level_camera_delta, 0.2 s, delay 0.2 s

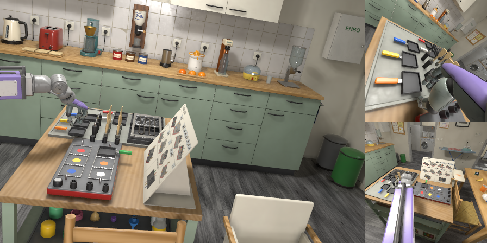R -396 635 1498, 3 100 -1, 56 -1 83, 29, tips 15 25 122, 24 69 123, 6 70 123, -8 31 78, -18 32 70. Base. Camera 1580, 6 34 94, 99 -17 0

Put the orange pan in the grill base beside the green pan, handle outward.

R450509533500442503499t500500500i500500500m500499499r500500499l500500500 B500500500
